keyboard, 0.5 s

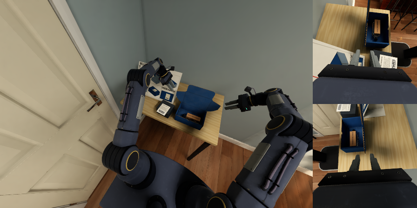R 490 578 435, -58 77 29, 45 1 89, 30. L 131 578 617, 57 77 -29, -45 0 -89, 30. Base. Camera 784, 0 79 62, 100 0 0

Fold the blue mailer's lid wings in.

R> a11 f15 w5 L> d12 f14 s6
